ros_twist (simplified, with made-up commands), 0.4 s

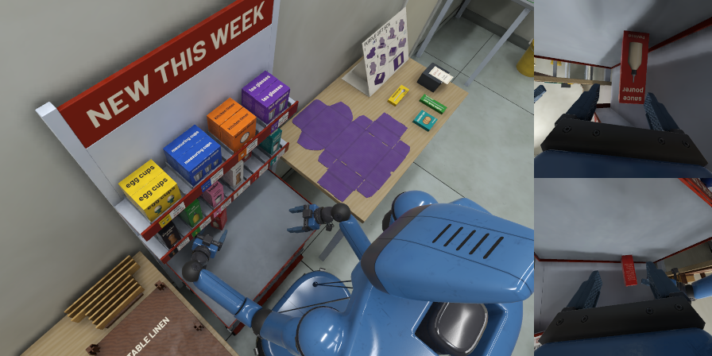R 398 -142 830, 63 44 -64, -57 82 0, 79. L 607 106 818, 38 -83 -41, 92 37 10, 79. Base. Camera 191 387 2160, 28 -40 -87, -74 -67 7

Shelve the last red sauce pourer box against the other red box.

right_twist: {linear: {x: 0.000, y: 0.000, z: 0.000}, angular: {x: 0.00, y: 0.00, z: 0.00}}
right_gripper: {position: 0.079}
left_twist: {linear: {x: 0.053, y: -0.003, z: -0.050}, angular: {x: -0.05, y: 0.22, z: -0.02}}
left_gripper: {position: 0.079}
cmd_vel: {linear: {x: 0.000, y: 0.000}, angular: {z: 0.000}}
